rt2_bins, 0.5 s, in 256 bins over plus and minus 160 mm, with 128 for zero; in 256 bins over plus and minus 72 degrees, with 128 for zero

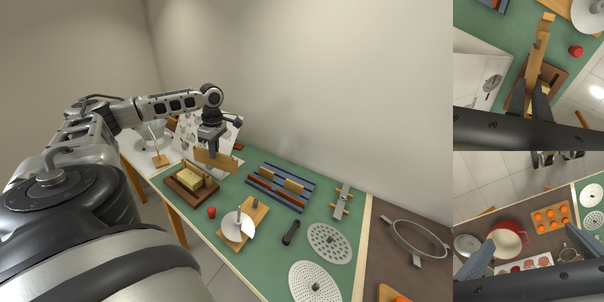R 282 -321 432, 0 0 -100, 0 100 0, 110. L 372 436 183, 0 0 -100, -94 -35 0, 11. Base. Head 48 34. Camera 99 66 504, 55 62 -56, 74 -67 0

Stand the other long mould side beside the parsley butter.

0 128 128 128 128 128 128 0 114 133 123 128 128 124 255 128 128 128 128 128
